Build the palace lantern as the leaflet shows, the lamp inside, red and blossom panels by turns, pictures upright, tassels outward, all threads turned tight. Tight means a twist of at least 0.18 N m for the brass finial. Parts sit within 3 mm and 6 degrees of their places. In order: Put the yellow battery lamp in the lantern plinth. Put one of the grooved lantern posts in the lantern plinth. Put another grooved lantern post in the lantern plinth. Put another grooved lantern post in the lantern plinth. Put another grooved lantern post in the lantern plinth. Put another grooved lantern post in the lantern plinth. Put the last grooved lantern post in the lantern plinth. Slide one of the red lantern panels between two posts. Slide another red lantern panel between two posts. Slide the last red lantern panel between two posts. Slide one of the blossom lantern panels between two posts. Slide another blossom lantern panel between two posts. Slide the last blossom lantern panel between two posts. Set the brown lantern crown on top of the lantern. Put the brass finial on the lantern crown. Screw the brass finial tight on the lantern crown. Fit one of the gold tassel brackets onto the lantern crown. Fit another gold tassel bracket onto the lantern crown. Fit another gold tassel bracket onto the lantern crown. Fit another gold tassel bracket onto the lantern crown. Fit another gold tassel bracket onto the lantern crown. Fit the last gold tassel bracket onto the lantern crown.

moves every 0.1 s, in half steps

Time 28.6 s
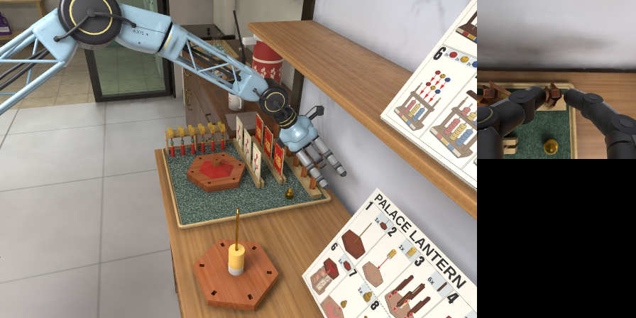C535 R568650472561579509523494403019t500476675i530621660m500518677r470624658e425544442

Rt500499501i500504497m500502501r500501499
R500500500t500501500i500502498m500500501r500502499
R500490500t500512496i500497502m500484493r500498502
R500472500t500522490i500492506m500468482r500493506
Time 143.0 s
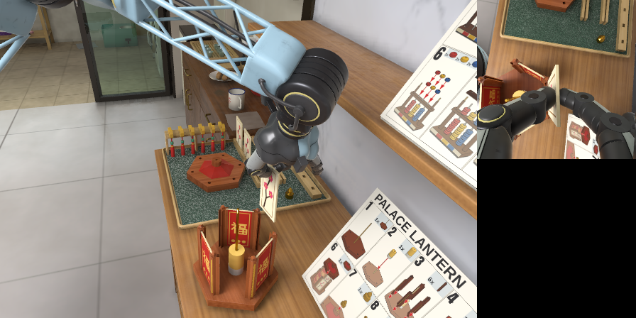C535 R522608398491587548593490535000t500489675i530605672m500509677r470598676e423514401

hold
hold
hold
R498506502500500498500
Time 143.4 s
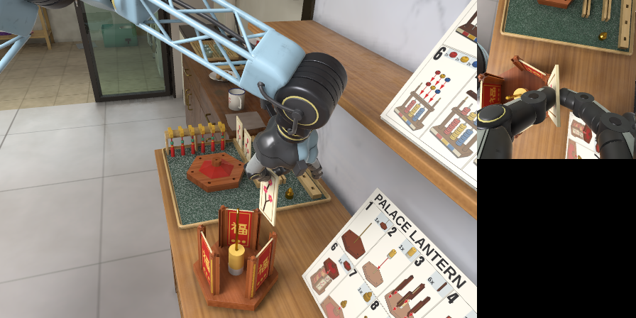C535 R522609397491588547593490535000t500489675i530606672m500509677r470598676e423514401

R494514503499500496500
R494518503
R498518500
R500516500
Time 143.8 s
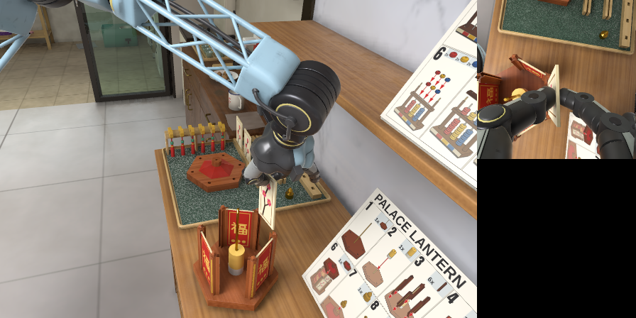C535 R522612397493588547593489535000t500489675i530606672m500509677r470598676e423514401

R500514500
R498508502e503506508
R498506502502500500500
R500508500504500499500
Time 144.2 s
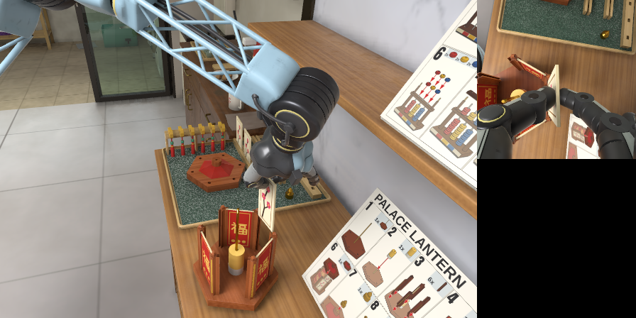C535 R521614398493588548593489535000t500489675i530606672m500509677r470598676e424515402

R503512493506500501500
R506518489509500504500
R506522487511500506500
R504516489
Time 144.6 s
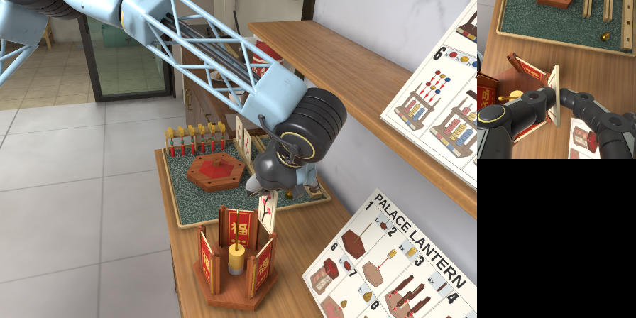C535 R522618396490584553593489535000t500489675i530605672m500509677r470598676e428518399

hold
hold
hold
R500518500502500500500
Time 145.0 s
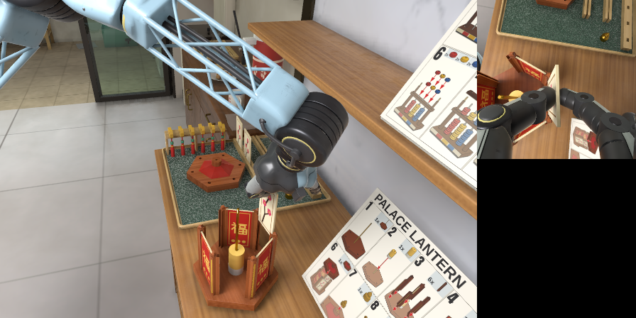C535 R522619395490584553593489534000t500489675i530606672m500509677r470598676e428519398

R498536500
R500558500
R500568500e526530507
R500576500
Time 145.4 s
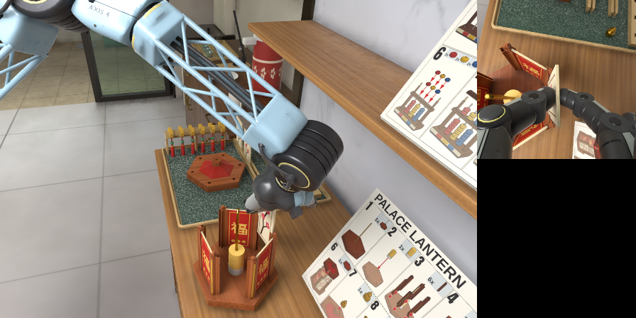C535 R522631395490584554593489535000t500489675i530606672m500509677r470598676e432523398

R500578500
R502568500
R500556498
R500542498
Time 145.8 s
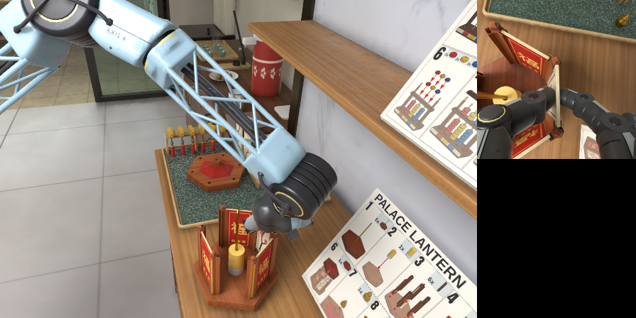C535 R523645395490584554593489535000t500489675i530606672m500509677r470598676e437529398

R498530500
R500514500
hold
R500502500
hold
Rt500518491i500502499m500469483
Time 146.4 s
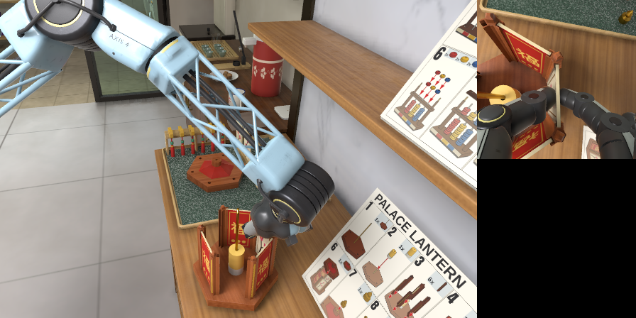C535 R523647395490584554593488534000t500489674i530606672m500509677r470598676e438530398

R500500500t500506497i500501500m500489495
R500498500t500499500m500499500
R500496500i500499501m500501500
hold
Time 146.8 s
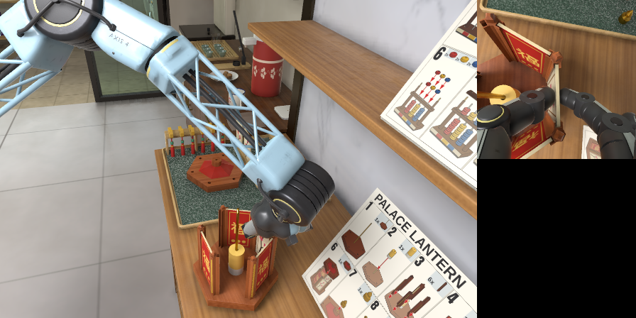C535 R523647395490584554593488534001t500487675i530606672m500511678r470598676e438530398

Rt500500499m500500499
Rt500498499m500502499
R500496500t500492500i500507495m500507499r500509495
R500490500t500488501i500511493m500511500r500515491
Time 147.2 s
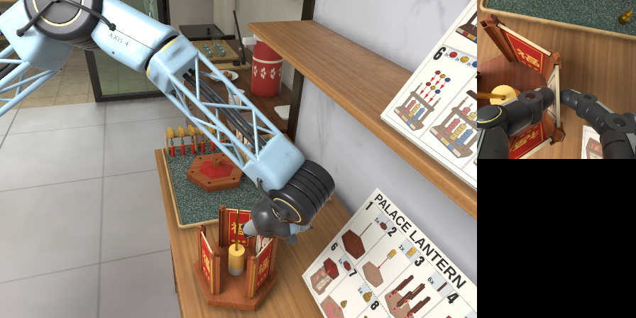C535 R523647395490584554593488534006t500484674i530606671m500514677r470600675e438530398

R500476500t500491501i500514489m500508501r500519487e493492505
R500458502t500496501i500509493m500504501r500516488e489486506
R502440510500498500500i500509492r500512491e481478506
R503432516500496500500i500509492r500507494e477474506
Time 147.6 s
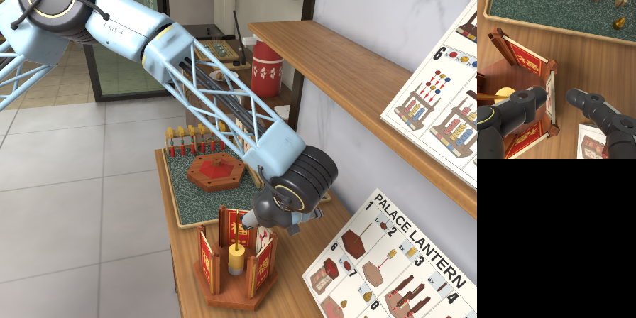C535 R523639396490584554593488535022t500476676i530617664m500522678r470621661e435527399

R505442528498494498500i500508493r500504497
R504458544497494496500i500505496r500502498
R498472567497498496500i500505496
R492476589497504496500
